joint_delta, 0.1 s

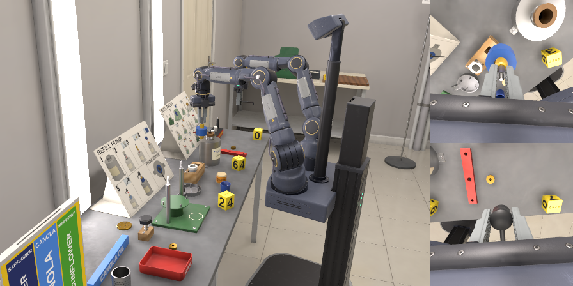R joints 9 29 12 64 -26 88 -12, 537 -312 1048, 0 0 -100, 26 -96 0, 31. L joints -48 49 -53 62 17 86 147, 544 76 1044, 0 0 -100, -60 -80 0, 12. Torso joints 465. Base. Camera -444 1761 1667, 45 -82 -35, -87 -49 3

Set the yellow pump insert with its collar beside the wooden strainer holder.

R500500500500500500500469 L512478494584488433456488 B500500500
